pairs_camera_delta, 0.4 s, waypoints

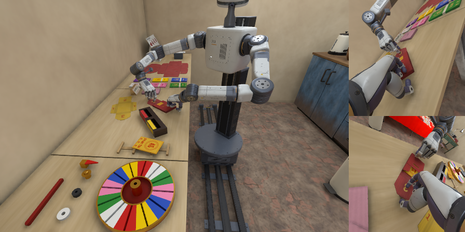R -161 -117 1141, 0 82 57, 72 39 -57, 25, tips 16 19 123, 16 73 121, 6 45 64, -10 43 57, -22 41 52. L 0 -45 1032, -15 72 67, 69 57 -45, 11, tips 17 -28 106, 17 -66 108, 6 -43 74, -10 -40 66, -22 -39 60. Base. Camera 525, -4 -84 -54

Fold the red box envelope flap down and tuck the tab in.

R: position x=+6 y=+7 z=-2 rotation rx=+2.5 ry=-1.2 rz=+1.8 grip=-1 thumb thumb_x=+0 thumb_y=+1 thumb_z=+0 index index_x=+0 index_y=+1 index_z=+1 middle middle_x=+0 middle_y=+0 middle_z=-1 ring ring_x=+0 ring_y=+0 ring_z=-1 little little_x=+1 little_y=+0 little_z=-1 | L: position x=+1 y=+6 z=+3 rotation rx=-0.3 ry=+0.3 rz=-0.4 grip=+1 thumb thumb_x=+0 thumb_y=+0 thumb_z=+0 index index_x=-1 index_y=-1 index_z=+2 middle middle_x=+0 middle_y=+0 middle_z=+0 ring ring_x=+0 ring_y=+0 ring_z=-1 little little_x=+0 little_y=+0 little_z=+0 | base forward=+0 left=+0 turn_left=+0.0
